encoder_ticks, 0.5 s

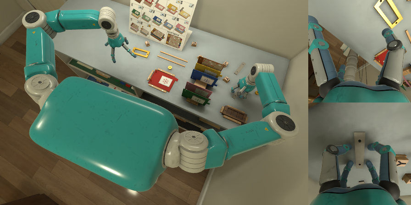R joints 52 67 -61 72 84 -76 -6, 499 -488 15, -1 -1 -100, 93 36 -1, 52, tips 0 -33 123, 33 0 123, 0 33 123, -33 0 123. L joints 79 60 -69 112 -88 88 63, 426 216 162, 0 0 -100, 100 -9 0, 124, tips 0 69 123, 96 0 109, 0 -69 123, -95 0 110. Torso joints 437. Base. Camera -6 -209 845, 30 18 -94, 38 -92 -6
2643,2812,1353,2870,3007,1186,1978,52,0,-33,123,33,0,123,0,33,123,-33,0,123,2941,2731,1261,3323,1048,3054,2762,124,0,69,123,96,0,109,0,-69,123,-95,0,110,437,0,0,2048

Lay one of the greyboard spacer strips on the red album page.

2641,2809,1353,2868,3005,1189,1978,51,0,-31,123,32,0,123,0,32,123,-31,0,123,2942,2731,1261,3322,1048,3054,2762,124,0,69,123,96,0,109,0,-69,123,-97,0,108,437,0,0,2048
